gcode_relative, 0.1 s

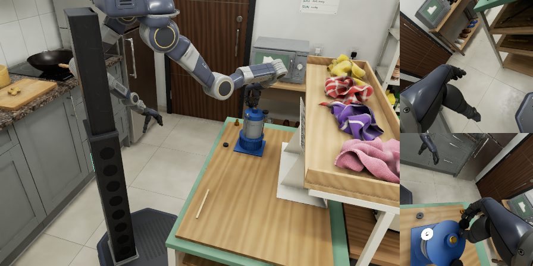R 574 -81 1029, 0 0 -100, -7 100 0, 23, tips 14 27 125, 24 65 126, 6 64 126, -10 40 66, -22 39 60. L 191 289 797, 0 0 -100, -96 -29 0, 96, tips 15 12 123, 21 -106 124, 4 -106 125, -13 -107 122, -28 -104 102. Base. Camera -230 -1092 1655, 39 75 -53, 89 -45 2

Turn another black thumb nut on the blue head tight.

T1 G91 G1 X0.2 Y0.4 Z-0.2 A0.1 B0.0 C-11.3 S6.5
T1 M100 (thumb) 0.6 7.3 -1.8
T1 M100 (index) -0.3 -3.5 -0.9
T1 M100 (little) 0.4 0.5 -1.0
